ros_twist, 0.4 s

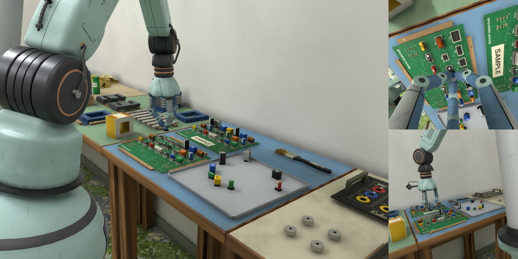R 345 319 80, 4 0 -100, 80 -60 4, 8, tips 0 -12 146, 10 6 147, -11 6 147. Base. Camera -108 -641 411, 48 82 -31, 87 -49 3

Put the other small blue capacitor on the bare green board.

twist: {linear: {x: -0.033, y: 0.049, z: -0.081}, angular: {x: 0.02, y: 0.00, z: -0.53}}
gripper: {position: 0.000}
thumb: {thumb_x: 0.000, thumb_y: 0.000, thumb_z: 0.000}
index: {index_x: 0.000, index_y: 0.000, index_z: 0.000}
middle: {middle_x: 0.000, middle_y: 0.000, middle_z: 0.000}
cmd_vel: {linear: {x: 0.000, y: 0.000}, angular: {z: 0.000}}
